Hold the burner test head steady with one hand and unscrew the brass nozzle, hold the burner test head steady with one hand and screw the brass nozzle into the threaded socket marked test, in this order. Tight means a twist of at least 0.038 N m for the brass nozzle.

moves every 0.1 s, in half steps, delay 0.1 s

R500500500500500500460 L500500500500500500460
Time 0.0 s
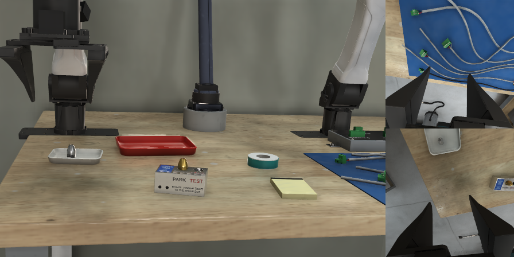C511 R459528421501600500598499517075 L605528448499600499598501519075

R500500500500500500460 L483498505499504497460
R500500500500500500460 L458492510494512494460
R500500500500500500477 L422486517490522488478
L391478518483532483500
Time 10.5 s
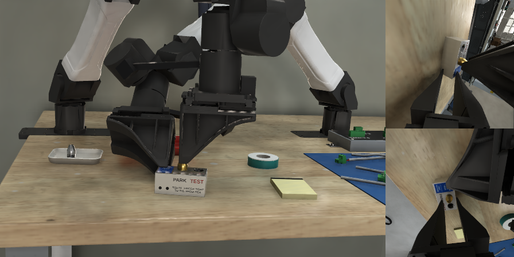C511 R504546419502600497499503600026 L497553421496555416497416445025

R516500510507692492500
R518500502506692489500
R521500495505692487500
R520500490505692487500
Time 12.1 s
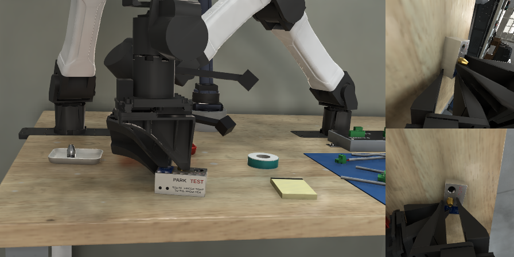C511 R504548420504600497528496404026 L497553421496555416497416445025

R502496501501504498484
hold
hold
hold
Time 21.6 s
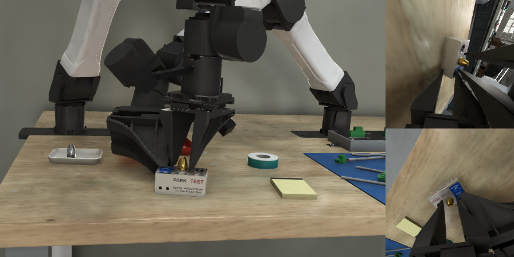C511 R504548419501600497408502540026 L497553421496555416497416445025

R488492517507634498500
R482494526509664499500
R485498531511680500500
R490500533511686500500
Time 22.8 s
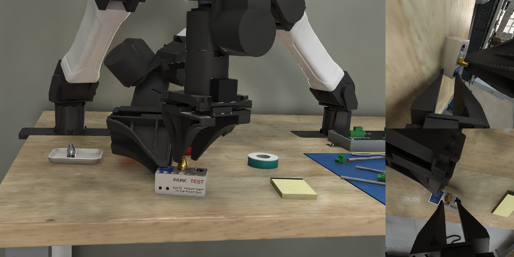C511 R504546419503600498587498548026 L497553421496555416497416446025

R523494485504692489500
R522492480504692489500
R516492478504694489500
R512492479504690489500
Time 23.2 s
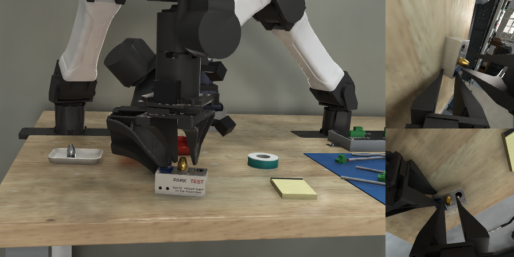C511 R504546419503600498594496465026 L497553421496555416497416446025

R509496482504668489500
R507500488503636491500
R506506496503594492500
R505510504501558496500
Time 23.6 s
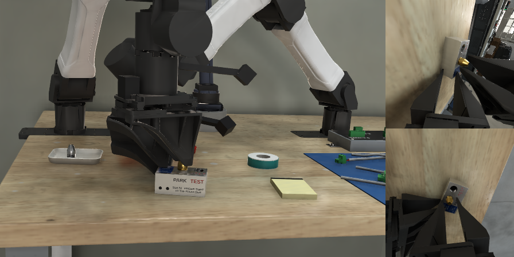C511 R503547419504600498545496411026 L497553421496555416497416446025

R505508504
R504502499499516497500
hold
hold
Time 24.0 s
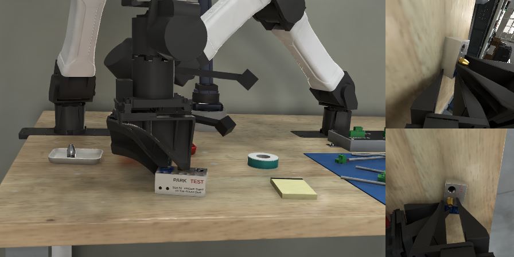C511 R504548420504600497529496405026 L497553421496555416497416446025

R499498502501502498484
hold
hold
R501498503
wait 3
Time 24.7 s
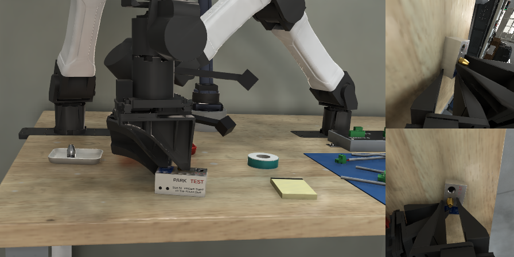C511 R503548420504600497529496404018 L497553421496555416497416446025

hold
R501498504502494501500
R497500509501456503497
R490500516502410507497
R485500518501366509506
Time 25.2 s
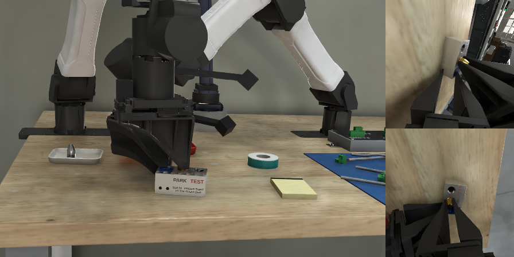C511 R504548420504600497531496405014 L497553421496555416497416446025

R481500519500336506500
R477500515500322506500
R474500512500314506500
R476500506499310508500
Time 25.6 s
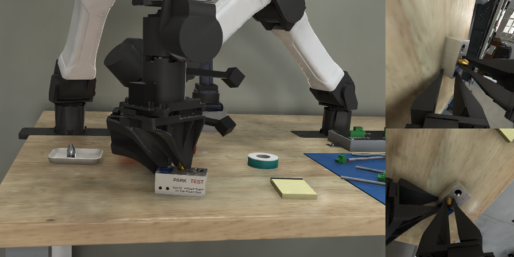C511 R503548420503600497585496447013 L497553421496555416497416446025

R479500499499308508500
R483500494497308508500
R488500487497308508500
R493498483494308506500
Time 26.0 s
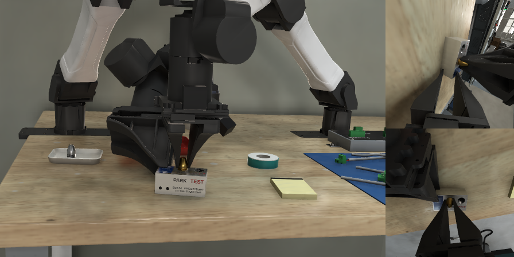C511 R503548419503600497596498529013 L497553421496555416497416446025

R500498477491308507500
R505498474491306507500
R510498472489306507500
R514498473490306505500
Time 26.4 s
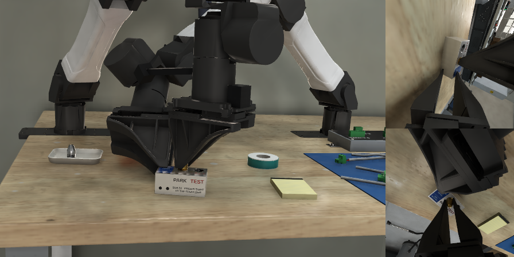C511 R503548419502600497540502592013 L497553421496555416497416446025

R518498474490306505500
R523498477490304505500
R525498479490308505500
R521500484492332504500
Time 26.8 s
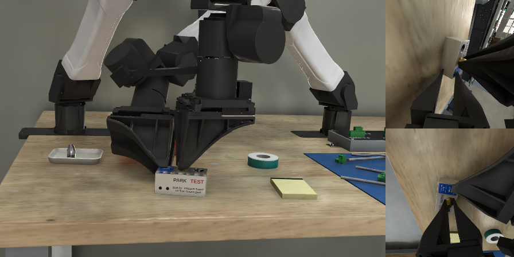C511 R504548418502600498456503590013 L497553421496555416497416446025

R516500486492364504500
R509500493495406502500
R503502497
hold
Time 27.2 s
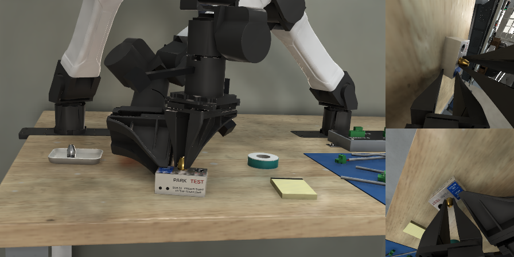C511 R504548418501600498414502552013 L497553421496555416497416446025

R503502499
hold
hold
R503500497500496500513
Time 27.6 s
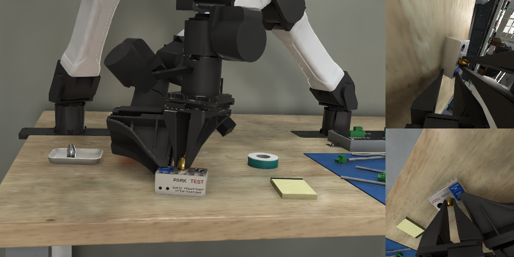C511 R504548418501600496409502541013 L497553421496555416497416446025

R501496498501504498500
R498494506504542499500
R493490514507590498500
R490492522511634500500
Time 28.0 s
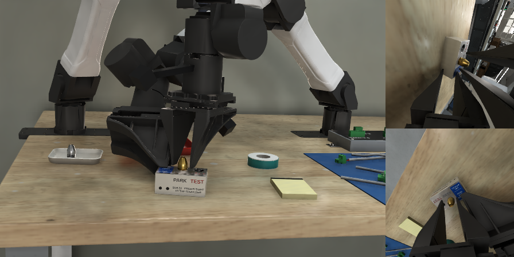C511 R505547418502600496411503545026 L497553421496555416497416446025

R483494530511664500500
R483498534511680500500
R487500536511686500500
R495500532511690500500
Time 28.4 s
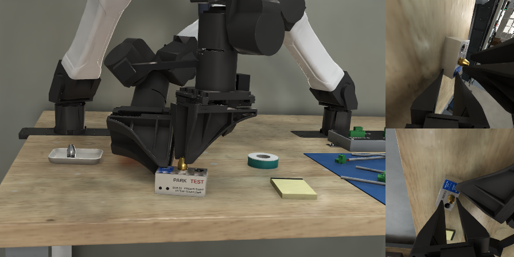C511 R504546418502600497458503591026 L497553421496555416497416446025

R501502526510690497500
R507502522508690496500
R511502517508692495500
R516502508506692494500
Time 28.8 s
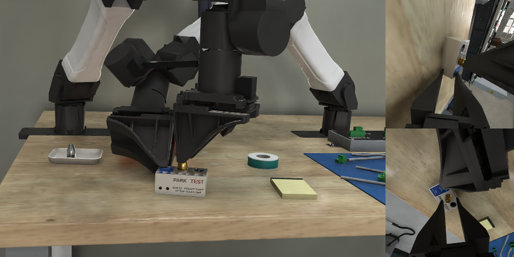C511 R504546419502600498530501595026 L497553421496555416497416446025

R519502500505692491500
R520500497506692489500
R522500493506692489500
R522496487504694489500
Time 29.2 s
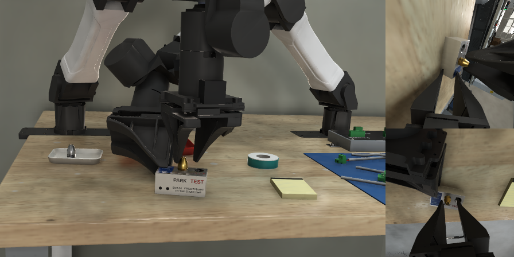C511 R504547419503600498596498529026 L497553421496555416497416446025

R521494482504694489500
R516494478505694487500
R512496479505690487500
R509498482504670489500
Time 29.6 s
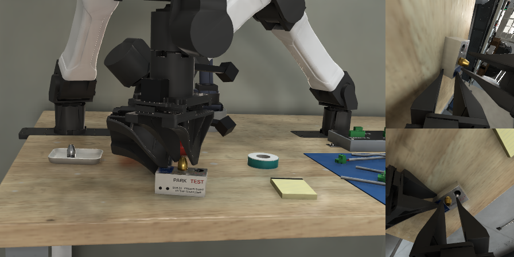C511 R504546419503600498584496446026 L497553421496555416497416446025

R507500486503640491500
R506506494502598494500
R505508504
R505508504501534496500
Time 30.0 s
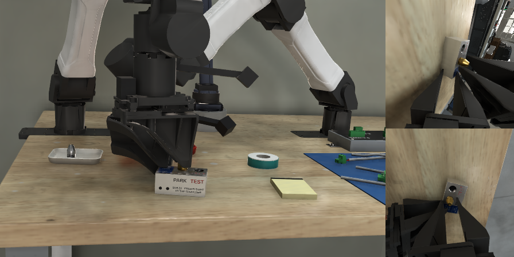C511 R503547420504600498536497407026 L497553421496555416497416446025

hold
hold
hold
R502498501501504498484
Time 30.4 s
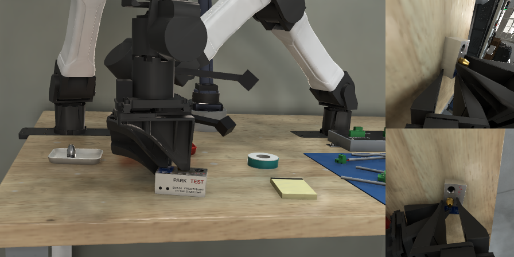C511 R504548420504600497527496404026 L497553421496555416497416446025

hold
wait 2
R501498504500494500500
R497500509501456503497
R490502516501410504497
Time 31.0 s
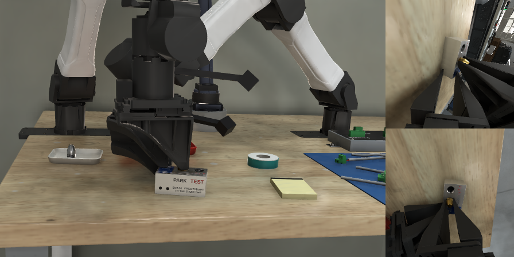C511 R504548420504600497526496404014 L497553421496555416497416446025

R485502518502366507506
R481502519502336507500
R477500515500320506500
R475500510500314506500
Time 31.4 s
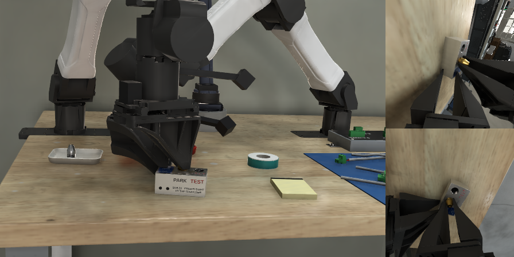C511 R503548420503600498564496423013 L497553421496555416497416446025

R476500506500310506500
R477498500499308508500
R481498493497308508500
R485498488497308508500
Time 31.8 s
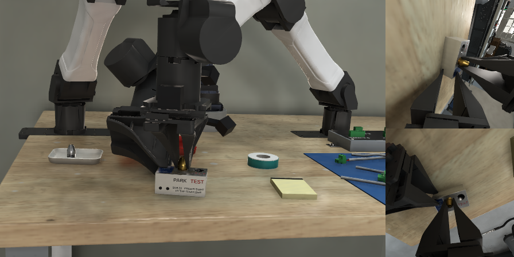C511 R503548419503600497600497496013 L497553421496555416497416446025

R492500482494308506500
R497500478492308505500
R502500475491308507500
R508498473489306507500
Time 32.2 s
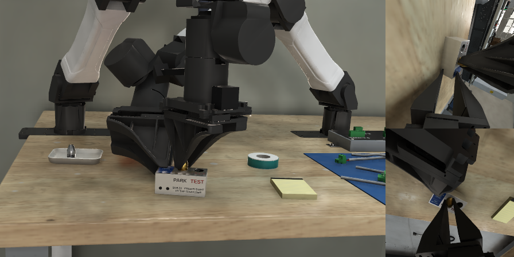C511 R503548419503600497569500573013 L497553421496555416497416446025

R512498472489306507500
R516498474489306507500
R519498477489306507500
R522500480490308505500
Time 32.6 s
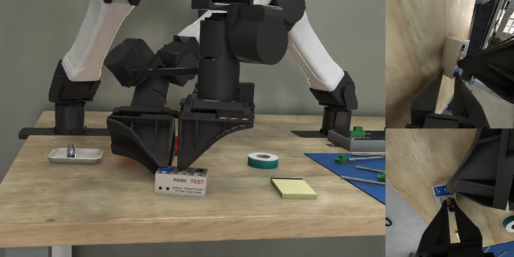C511 R504548418502600498489503599013 L497553421496555416497416446025

R521500484492330505500
R515500488494358504500
R507500492495400502500
R501502496497438501500
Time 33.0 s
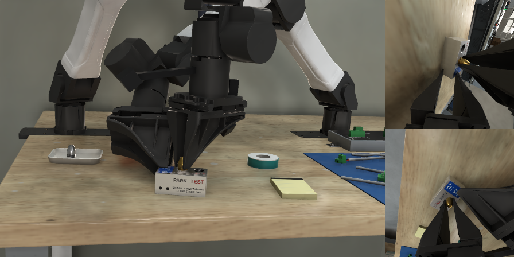C511 R504548418501600498422502562013 L497553421496555416497416446025

R501502498
hold
hold
R501500496498494499513
